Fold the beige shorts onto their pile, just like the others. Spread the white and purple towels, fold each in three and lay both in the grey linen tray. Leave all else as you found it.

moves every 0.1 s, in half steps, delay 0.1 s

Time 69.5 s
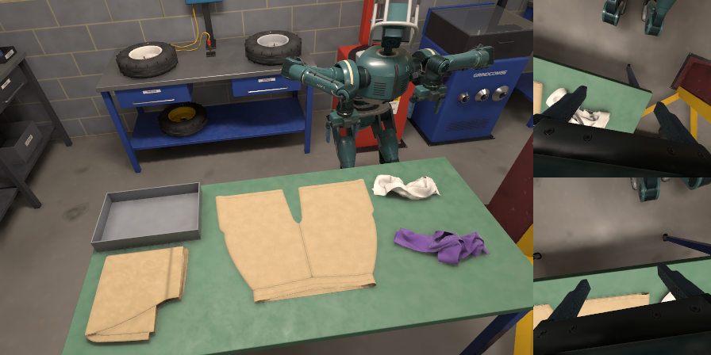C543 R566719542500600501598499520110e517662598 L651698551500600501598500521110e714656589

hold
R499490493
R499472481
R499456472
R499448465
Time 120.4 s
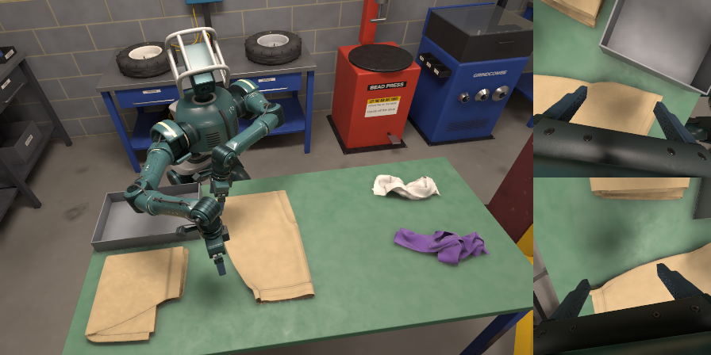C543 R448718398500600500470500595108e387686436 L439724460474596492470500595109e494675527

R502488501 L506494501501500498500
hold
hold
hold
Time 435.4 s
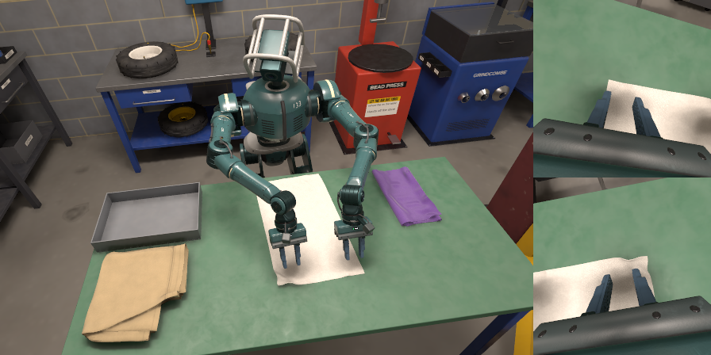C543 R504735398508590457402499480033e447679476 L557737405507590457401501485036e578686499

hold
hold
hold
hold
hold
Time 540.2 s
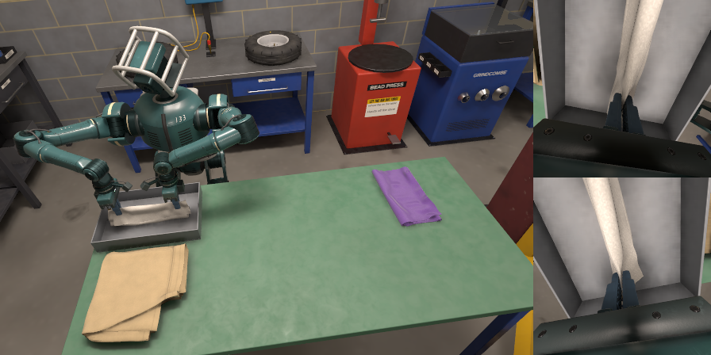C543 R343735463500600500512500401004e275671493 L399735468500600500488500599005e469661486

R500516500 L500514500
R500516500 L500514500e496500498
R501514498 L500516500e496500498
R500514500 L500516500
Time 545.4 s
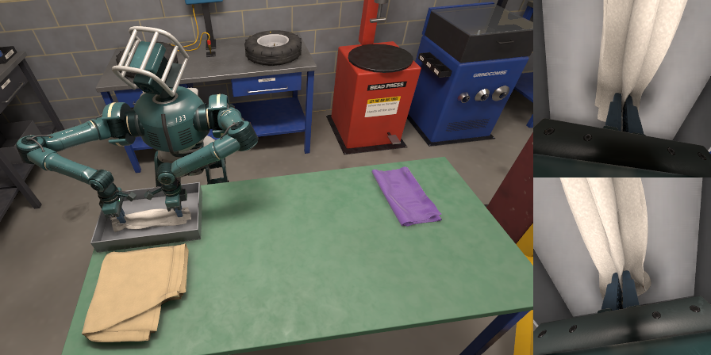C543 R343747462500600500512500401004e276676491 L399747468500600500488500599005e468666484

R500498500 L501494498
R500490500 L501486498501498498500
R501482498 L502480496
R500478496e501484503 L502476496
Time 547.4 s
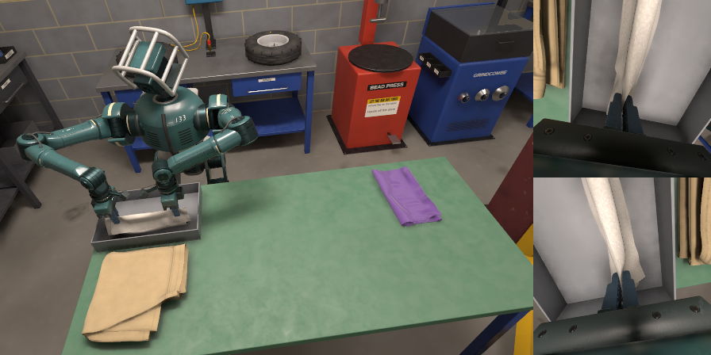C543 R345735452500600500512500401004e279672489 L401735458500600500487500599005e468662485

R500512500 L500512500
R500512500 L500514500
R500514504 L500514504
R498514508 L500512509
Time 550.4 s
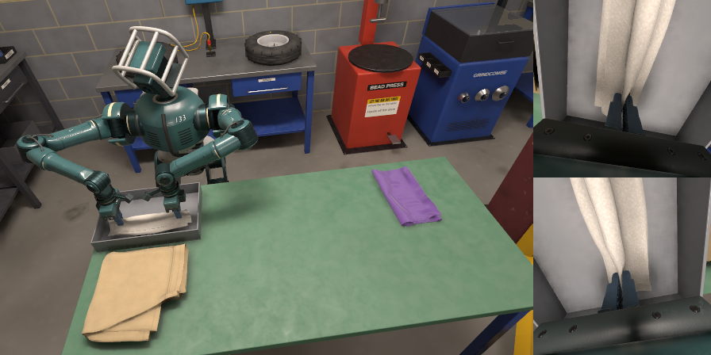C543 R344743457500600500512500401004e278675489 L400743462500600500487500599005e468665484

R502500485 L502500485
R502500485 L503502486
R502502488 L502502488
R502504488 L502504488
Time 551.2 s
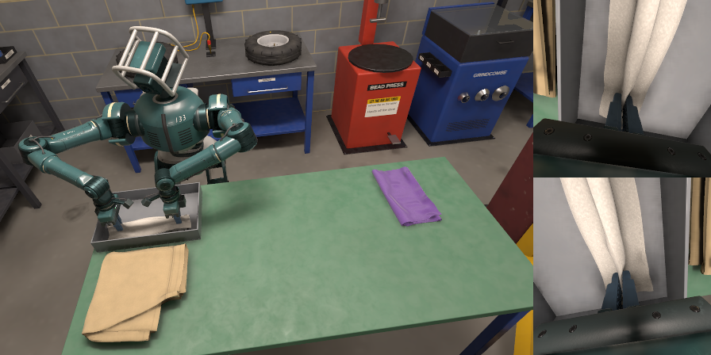C543 R345744451500600500512500401004e280675487 L401744456500600500487500599005e467667483

hold
L501502498
hold
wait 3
R500502500496500500510 L500502500496500498509
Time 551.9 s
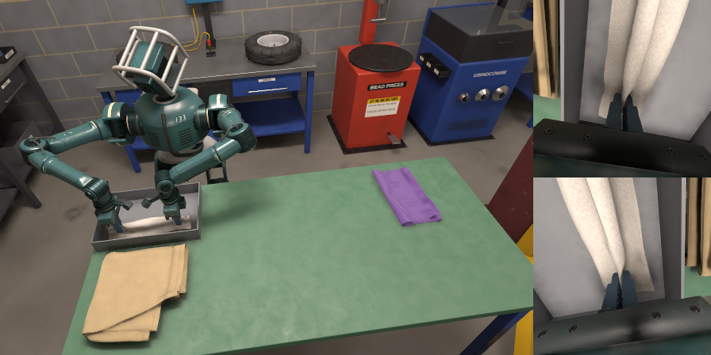C543 R345745450500600500512500401004e281676487 L401744455500600500487500599005e467668483

R500502500491500500506 L500502500492500498510
R500502500488500500500 L499502502489502499505
R498500499487500499505 L500500500487502499503e497482505
R500502500485502498500 L500500500485500498500
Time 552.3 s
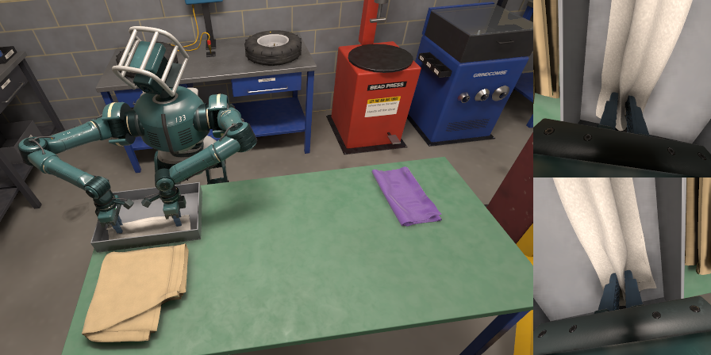C543 R345745450500600495512495401010e280676488 L401745455501600495488505599015e467667483

R500502500483500498513 L500502500483500498512
R500502500483500498500 L500504500483500498500
R500502500483500498507 L500502500483500498506
R500502500485500498500e490494510 L499500502485500498500
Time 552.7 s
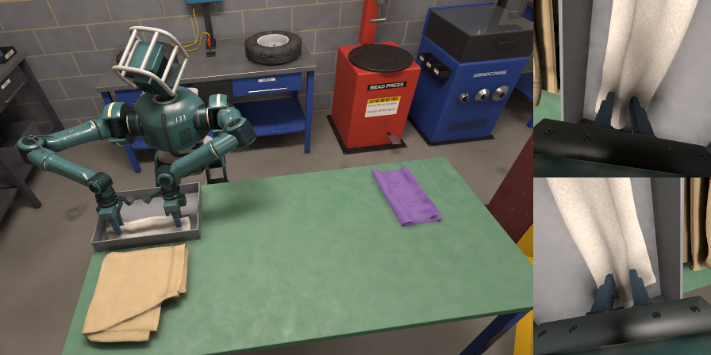C543 R345745449502598483512482402025e277676490 L401745455503598483488517598025e466663484

R500500500485500498504 L499500502487500499505
R500500500488500498500 L500500500487500499500
R502500501489500499500 L500502500489500499500
hold
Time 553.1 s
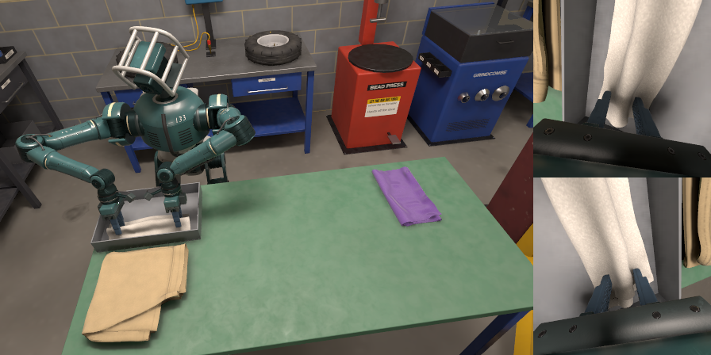C543 R345745449503596472511471405036e275676492 L401745456504596472488528595036e465661485

R500500500
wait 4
R500502500
L498502499
R500504500
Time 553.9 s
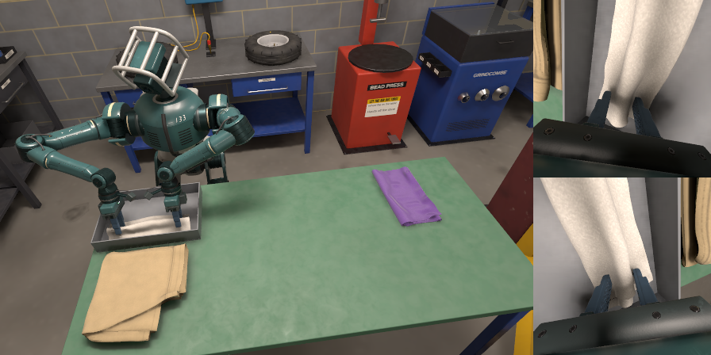C543 R345745450503595469511469406036e275676492 L401746455504595470488530595036e465661485

L500504500
R501504498
L501502498
L501504498
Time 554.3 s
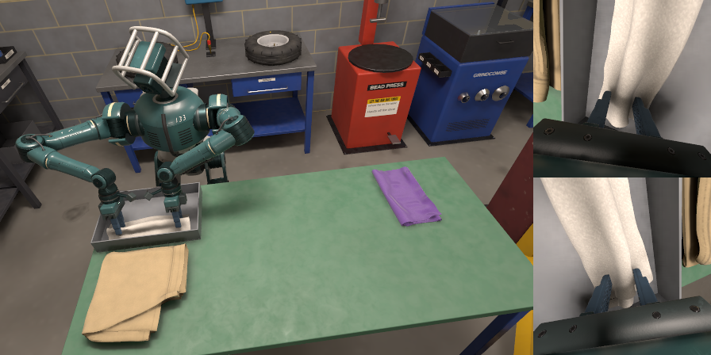C543 R345746449503595469511469406036e275676492 L401746455504595470488530595036e465661485

R498502499
L500502500
R500502500500500500507 L500502500500500500507
R499502502 L499500502
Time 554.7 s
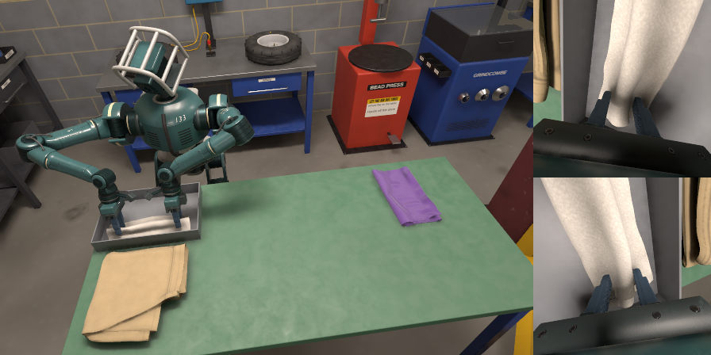C543 R345746449503595469511469406036e275676492 L401746455504595470488530595036e465661485

R499502506500500500509 L499500506500500500511
R498502508 L500500509
R498504508500500500507 L500500509500500500508
R498504508 L499500506
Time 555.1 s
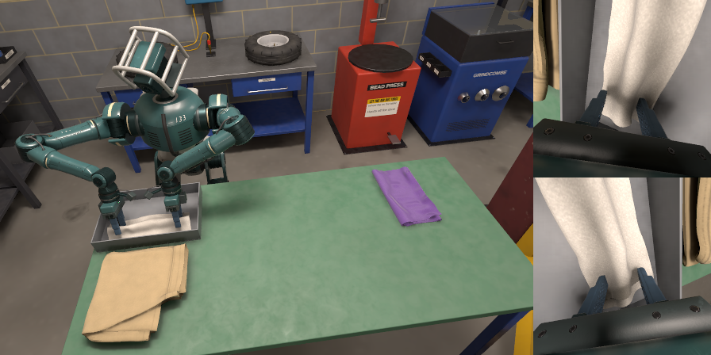C543 R345745450503595469511469406053e274676493 L401746456504595470488530595054e465661485

R499506511500500500508 L499502506500502500507
R500504509 L499502506
R500506509502500501507 L500504509500500500507
R498506508 L500504509
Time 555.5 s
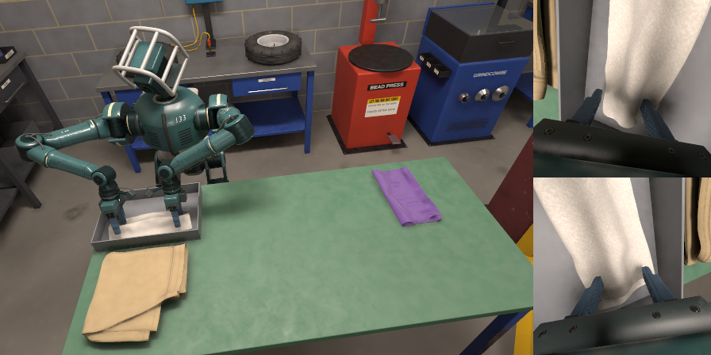C543 R345745452503595469511468406067e274676493 L400745458503595470489530595068e465660485

R499506511501500498508 L500504509500500500508
R499504511 L500504509
R497506510500500500508 L500504509499500497507
R498506508 L498504508
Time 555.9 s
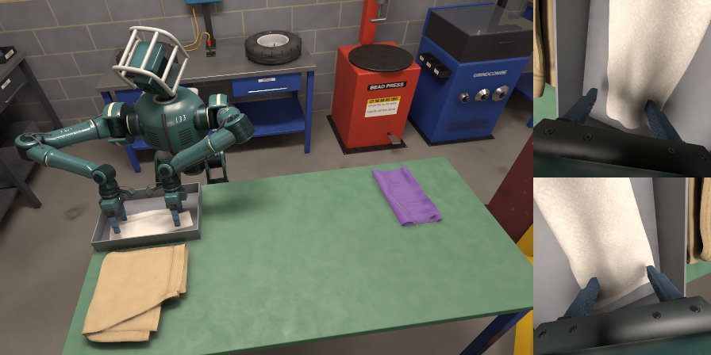C543 R344744454504595469511469406081e273676494 L400745459503595470488530595082e465660485

R498506508500500500507 L498504508500500500508
R500506509 L500504509
R499506511500500500508 L500504509500500500507
R497506510 L500504509
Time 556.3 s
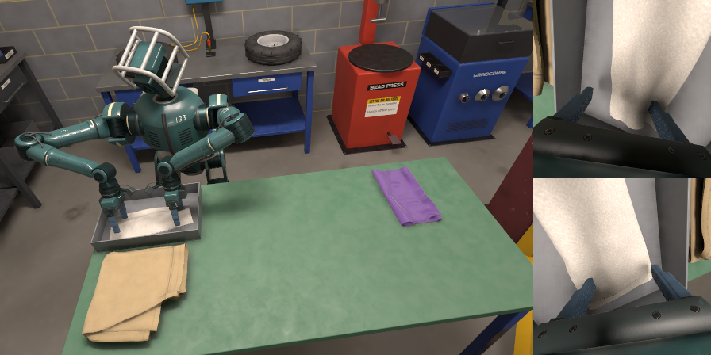C543 R344744455503595469511469406095e273676494 L400744461504595470488530595096e465659486

R497506510500500500507 L498504508498500499507
R498506508 L498504508
R498506508500500500505 L500504509498502499505
R499506511 L500504509
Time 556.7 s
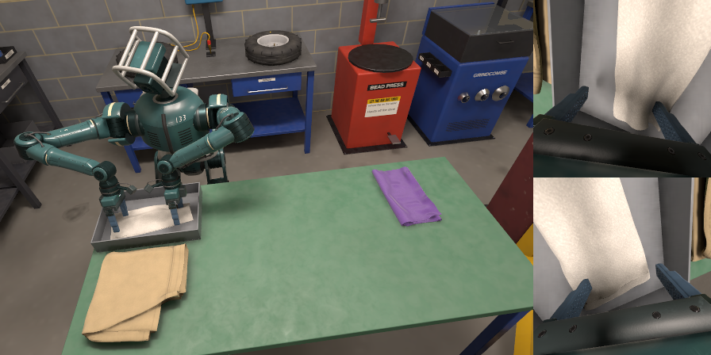C543 R344743457503595470511469405108e272675495 L400743463504595470488530595109e465659486

R498506512 L499506511
R497506514 L499506513
R497506514 L498506515
R498508515 L498506515500500500500
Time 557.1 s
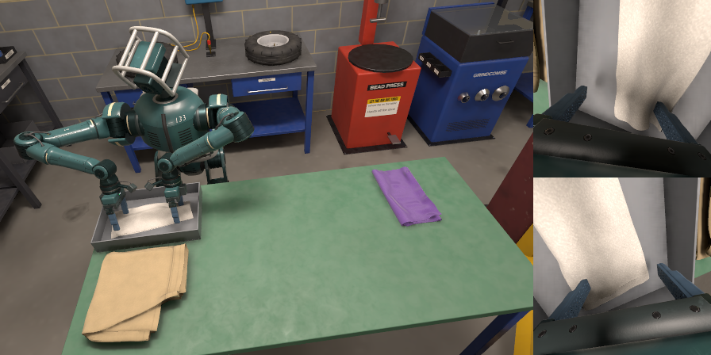C543 R344743459503595470511470405109e271676496 L400743465504595470489530595109e465658486

R498508517 L498506515
R498508517 L498506515
R498508517 L498506517
R496508516 L498506517
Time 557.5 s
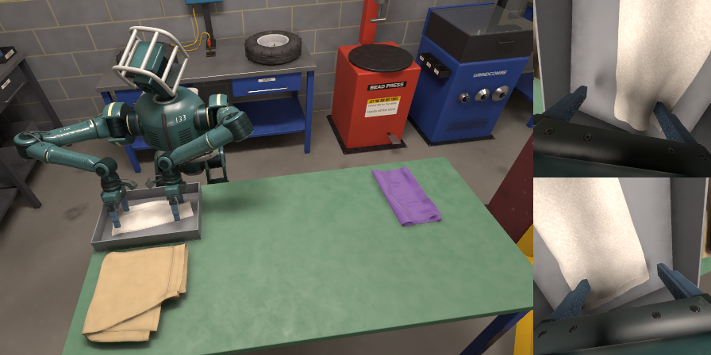C543 R343743462503595470511470405109e270676497 L399744468503595470489530595109e465658486

R496508516 L498506515
hold
hold
hold
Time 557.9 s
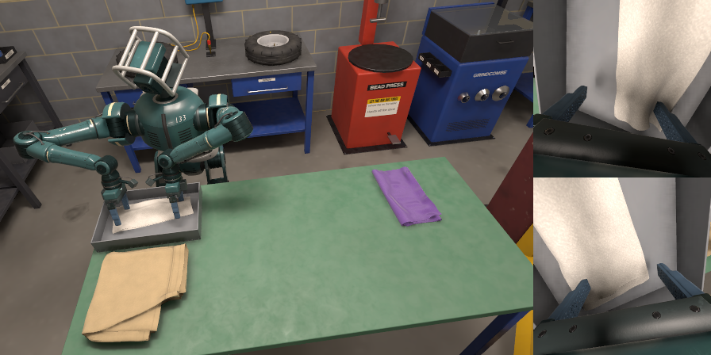C543 R343743465503595470511470405109e269676498 L399744471503595470489530595109e464658486

R499502502500500500500 L501500503500500500497
R498498504502500501497 L500494504503500499492
R501492503504500500500 L499488502504500500500
R502486501504500500500 L499482502504500500494
R499484502506500501500 L500482504506500501500
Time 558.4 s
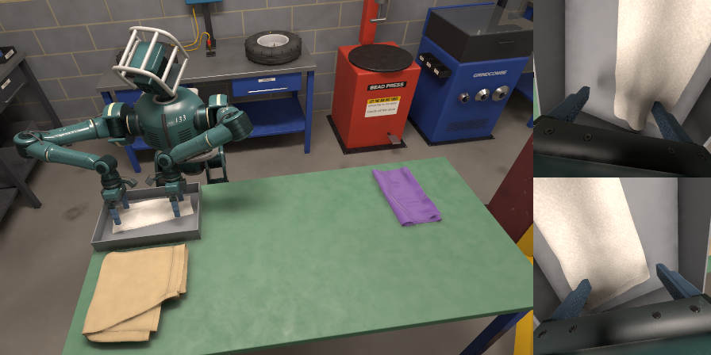C543 R343742465503596472511472405106e269676498 L399742471503596473489527596102e465657486

R499486502507500499495 L499482506507500499494
R501488503507498499500 L499486506509500500500
R499490502509500500497 L499488506509500500492
R499494502511500501500 L499492506508498502500
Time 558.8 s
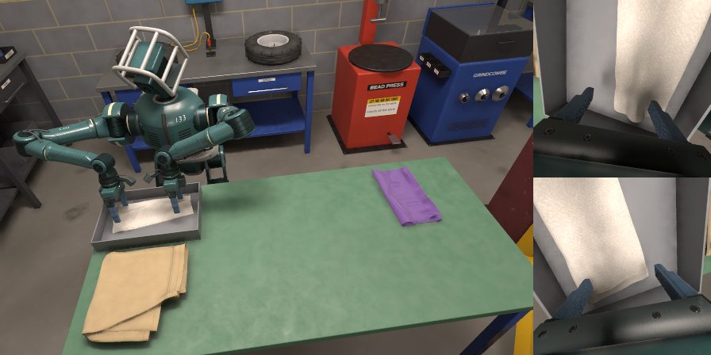C543 R343739466503597477512477403101e270674498 L399738473503598478489522597089e466656487

R500498504511500501497 L498498508508500502492
R500502504508500502500 L500502509511500501500
R501502503509500500497 L500502512511500501491
R501504503511500501500 L500502512511500501500
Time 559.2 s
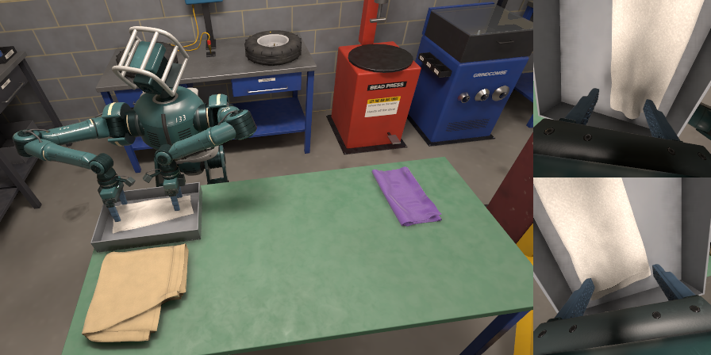C543 R343738467502599484512484402095e271674497 L398737474502599485488515598073e467657487

R498504504511500501497 L498504512511500501491
R498506504511500501500 L499506511509500500500
R498506504511500501497 L499506511509500500492
R500506504511500501500 L498504508511500501500
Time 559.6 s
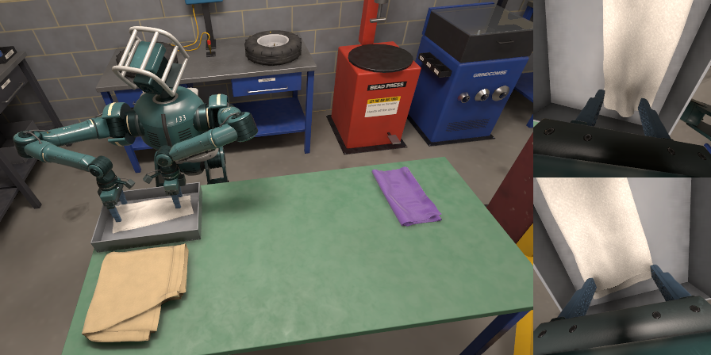C543 R343739467501600492512492401089e272674496 L398738477501600492488508599056e468659487

R501506503508500502500 L499506506511500501500
R500510500 L500510504
R500514500503500499500 L501512503
R500516500 L500518500
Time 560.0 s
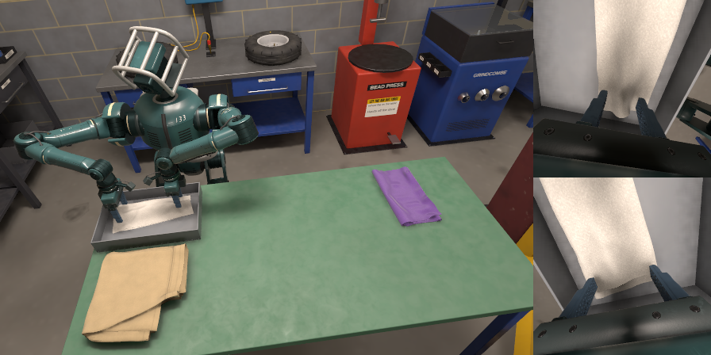C543 R343741468500600498512498401086e273674494 L398740478500600499488501599048e469661486

R500518500500500500500 L500522500
R500520500e505500496 L500522500
R500520500 L500522500
R500518500 L500522500
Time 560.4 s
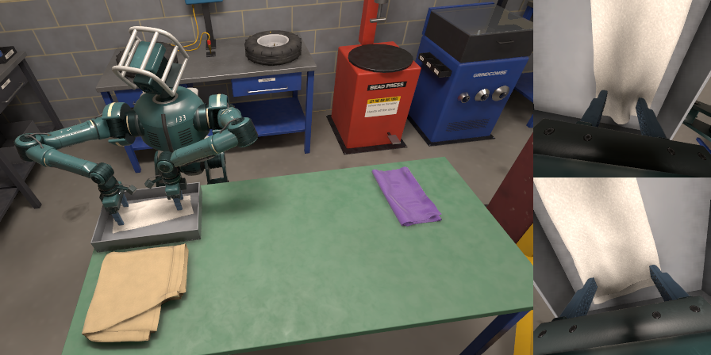C543 R343745468500600499512499401086e273676494 L398744478500600499488501599048e468663485

R500516500 L500520500
R500510500 L500512500500500500497
hold
hold
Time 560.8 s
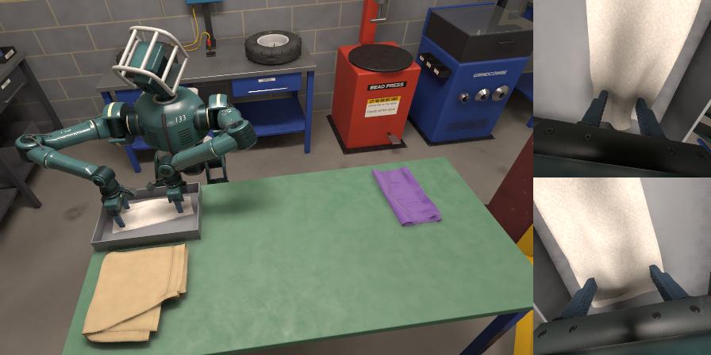C543 R343748468500600499512499401086e273676493 L398748478501600499488501599045e467665484

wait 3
L500502500500500500503
R500504500
L500504500
hold
hold
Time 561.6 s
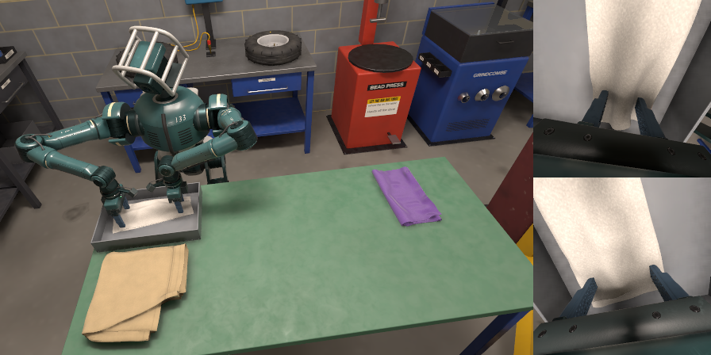C543 R343748468500600499512499401086e273677493 L398748478500600499488501599048e467666484

L500502500500500500497
L500504500
hold
hold
R501504498498500499503 L501502498500500500509
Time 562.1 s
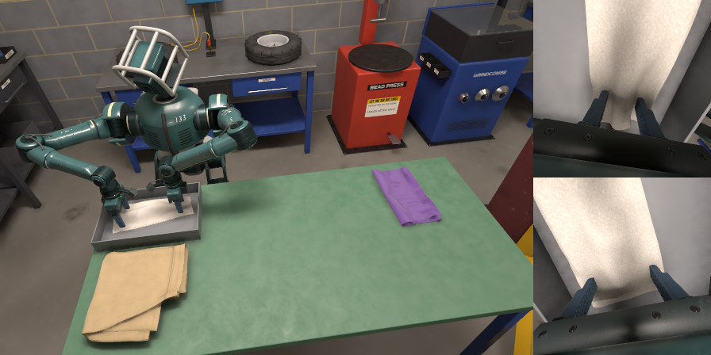C543 R343748468500600499512499401086e273677493 L398748478500600499488501599045e467666484

R499504497 L501504494
R499504497 L500504491500500500513
R500504496 L501502494
R500504496500500500505 L501504494500500500507
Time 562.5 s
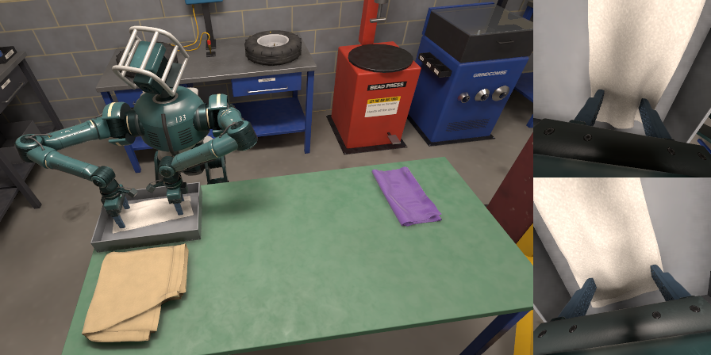C543 R343748468500600499512499401089e273677493 L398748477500600499488501599060e467666484

R500504496 L500504491
L502502492500500500507
R499504497 L501504489
R500504496497500501505 L500504491500500500506
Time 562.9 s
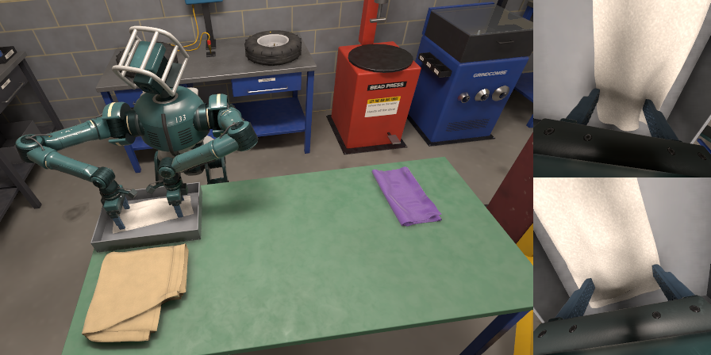C543 R343748467500600500512500401094e274677493 L398748476500600499488501599074e468666484

R500504496 L502502492
L502504492498500499507
R500504496 L501504489
R500504496498500499505 L500502491498500499507
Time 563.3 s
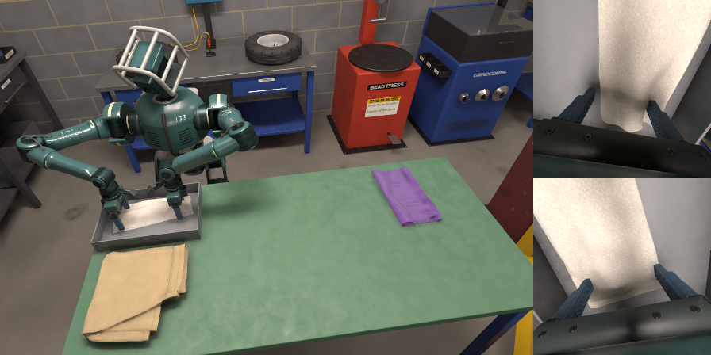C543 R343748466500600500512500401099e274677492 L398748474500600500488500599087e468667484

R500504496 L501504489
R500504496498500499503 L502504492500500500507
L502504492
L500504491498500499506
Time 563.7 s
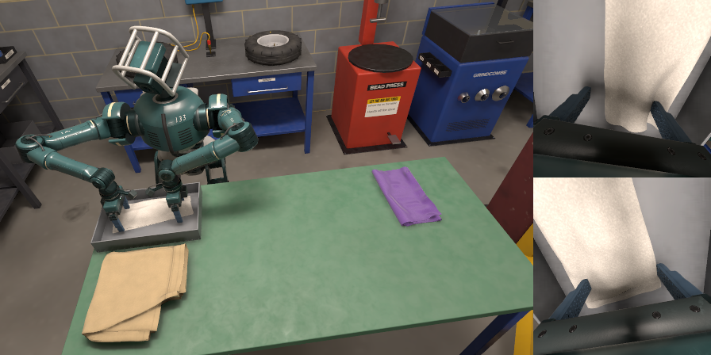C543 R343748466500600500512500401107e274677492 L399748473500600499488501599098e468667483

R500504496 L500502491
L501504494
hold
hold
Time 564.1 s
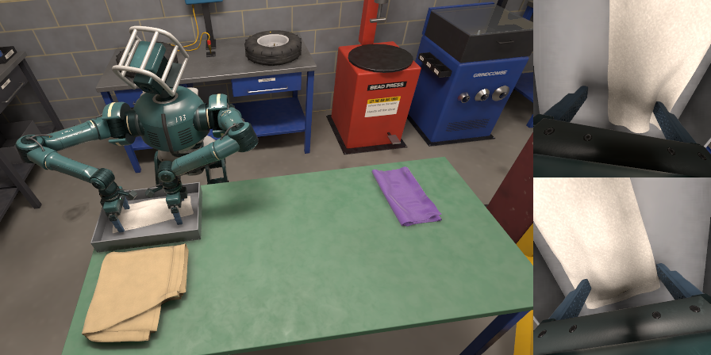C543 R343748465500600500512500401107e274677492 L399748472500600500488500599107e468667483

hold
R501494498 L501494498
R501484498 L499484497500500500497
R501478498 L499476497
R501474498500500500495 L502470496498500499495
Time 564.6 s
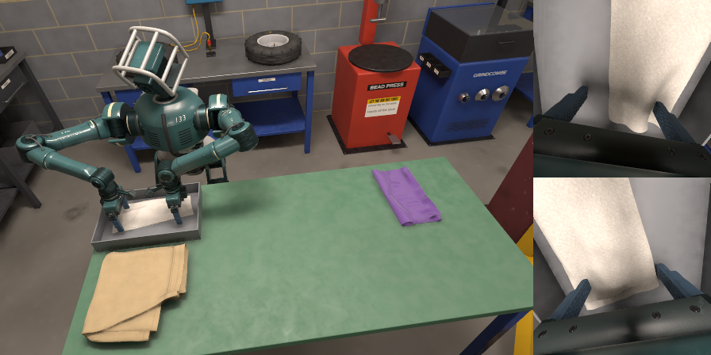C543 R343746465500600499512499401107e274676492 L399747471500600500488500599106e468667484

R499472497 L500470496
R500470496500498500492 L500472496500500500497
R500472496502498501500 L501472494502500501500
R501474494504500500495 L503472495506500501495
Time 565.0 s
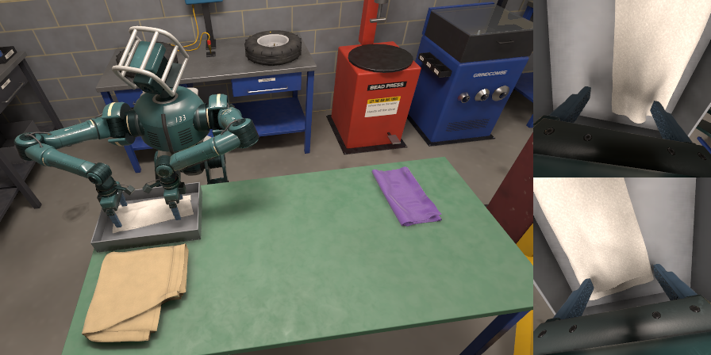C543 R343741464500600499512499401098e274674493 L399741470501600499488501599098e469664485

R498474487509500500500 L508474490509500500500
R494474481512500502495 L509474487512500502495
R493474476512500502500 L515474481515500502500
R491476470512500502495 L519478478513500501495
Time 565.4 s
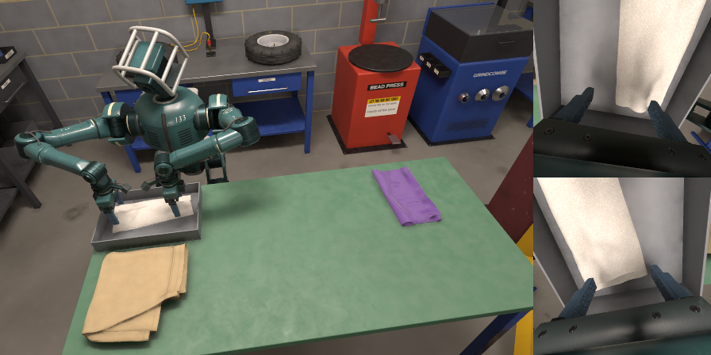C543 R342734462499600506513506401088e276672492 L400734468499600506488494599088e471663486

R489480466515500502500 L520480477513500501500
R487484465515500502495 L520484477515500502494
R488492468512500502500 L520490477514500503500
R489496474512500502494 L520496481512500502495
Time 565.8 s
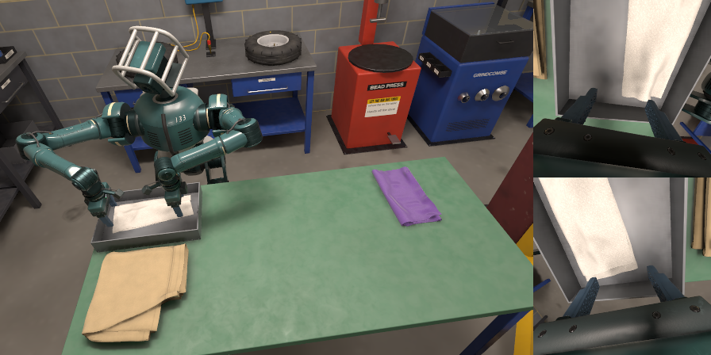C543 R340729455498599516512516402078e280671489 L404729463498599517488483598077e472665486

R490498476512500502500 L518498485512500500500
R489500478512500502495 L517500486512500500495
R490502481512500502500 L517500486512500502500
R492502482511500501496e518498487 L517500486512500502496
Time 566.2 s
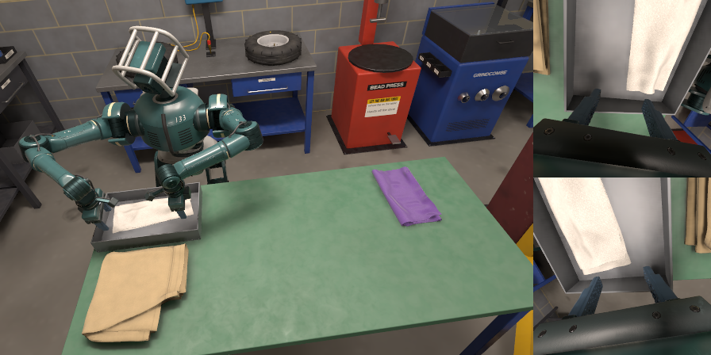C543 R338729449497597526512526404067e284672485 L408729459497597526488474596067e473668485

R491500484509500500500 L516500488511500501500
R492498486508500502497 L512502491509500500497
R493502487508500502500 L511502492507500499500
R495502488506500501500 L510500494507500499500
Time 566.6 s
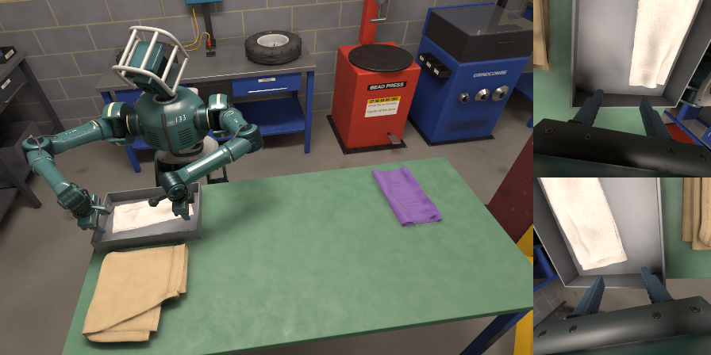C543 R336729446496594533512534407060e287672483 L412729457496594534489466593060e473670484

R496500495504500500500 L506500497
R498500499
hold
hold
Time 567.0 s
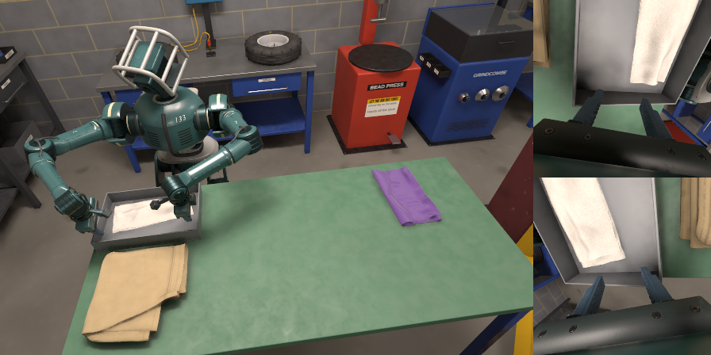C543 R335729444496593537512537408060e289673481 L413729456496593537489463592060e472671484

R505500507496500500500 L492500507496500500500
R507502516493500501500 L484500516491500500500
R510500519489500499500 L480500523489500499500
R509500521488500498497 L478502527489500499497
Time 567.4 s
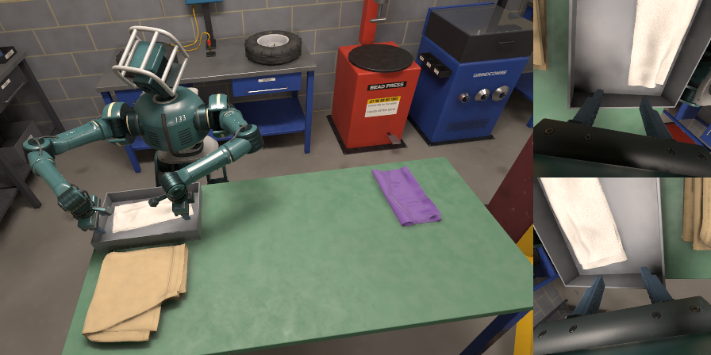C543 R336729446496594533512534407060e288672482 L411729458496594533489467594060e473670484

R511500522487500499500 L475502529487500499500e501480507
R513502526487500499500 L475500529487498499500
R513502526487500499500 L475502532485498498500
R513502526486500497500 L475502532485500498500
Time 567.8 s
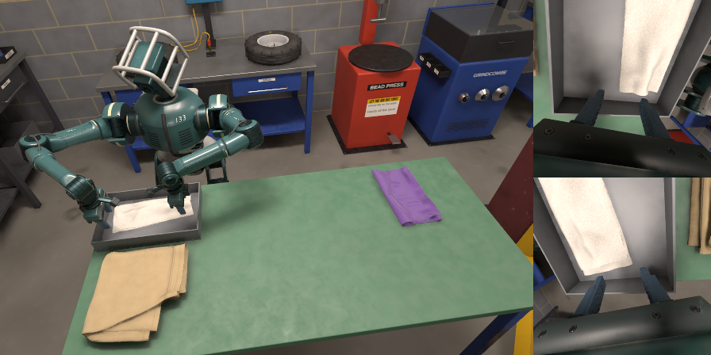C543 R339730451496597523512523404057e283672486 L406729465497597524488476596057e473666486

R513502526486500497500 L475502532485500498500
R512504525485502498497 L476504530485500498500
R511510522485502498500 L479510530487500499497
R512516520486500497500e486498513 L483518527487500499500
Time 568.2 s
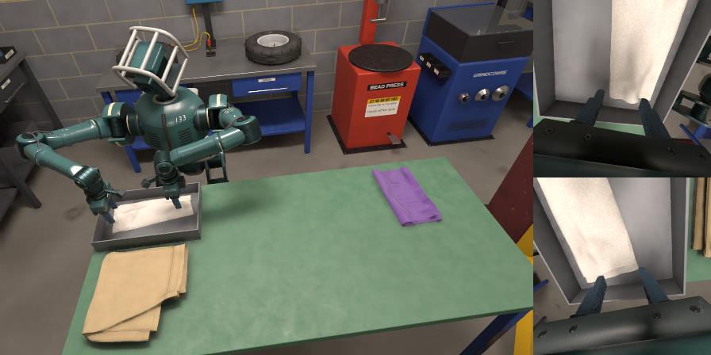C543 R342730457498599512512512401054e279671489 L400730472499599512487488598057e472663487

R509522516488500498500e491500509 L485522524487500499500
R507526516489500499500e492502507 L487524523489500499500
R506526515491500500500 L489524519491500500500
R506520510492500498497 L491522516491500500500
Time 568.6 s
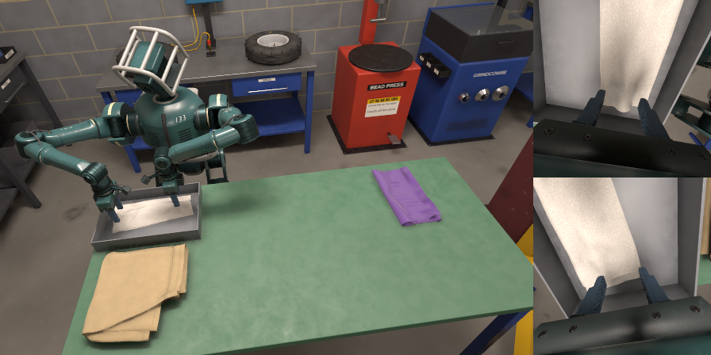C543 R344735461499600502512503401054e277671491 L397735477499600503487497599054e469661486

R503516506 L495516509
R501512503 L496512503
R500512500 L500512500
R500514500 L501514498
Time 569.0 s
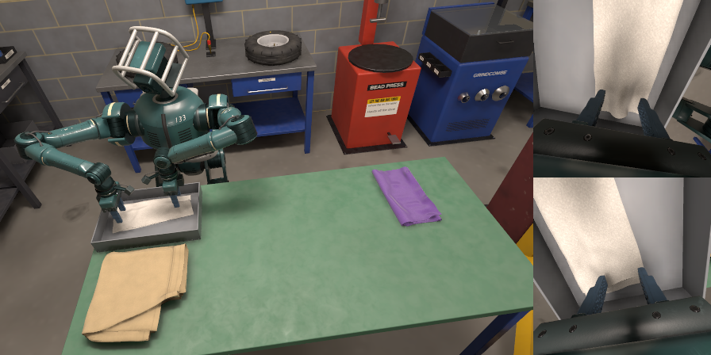C543 R344739462500600500512500401051e276672492 L396739479500600500487500599054e468661486

R500516500 L500516500
R500518500 L500518500
R500518500 L500518500
R500516500 L500516500
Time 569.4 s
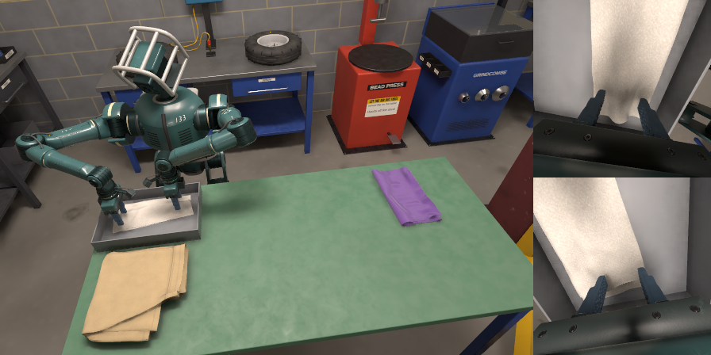C543 R344742462500600500512500401051e276674491 L396742479500600500487500599054e467663485

R500516500 L500516500e496500498
R500514500 L500516500
R500512500 L500512500
R501510498 L500510500
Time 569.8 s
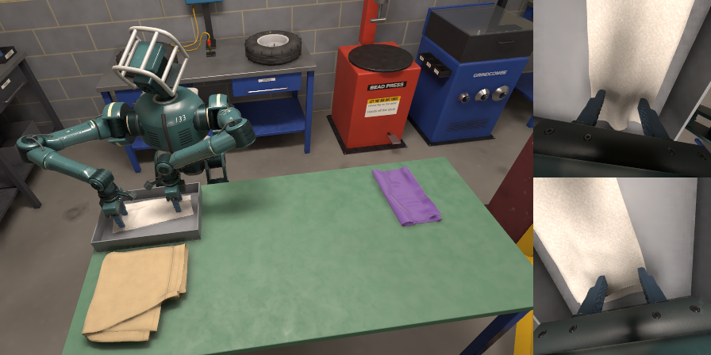C543 R344746462500600500512500401051e276675491 L396746479500600500487500599054e466664484

R500506500
hold
hold
hold
hold
